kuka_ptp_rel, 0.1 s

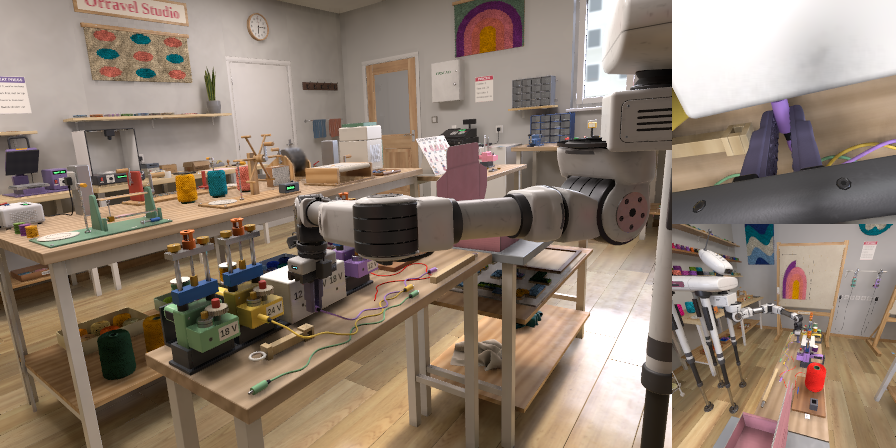R joints -45 92 94 93 -90 -83 -34, 798 -15 52, 6 -1 -100, -25 -97 -1, 12. Torso joints 550. Camera 288 826 445, 45 -87 -21, -89 -45 -7

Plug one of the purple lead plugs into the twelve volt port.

PTP_REL {A1 0.31, A2 -0.04, A3 -0.08, A4 -0.67, A5 -0.03, A6 -0.09, A7 0.36}
GRIP(0.3)
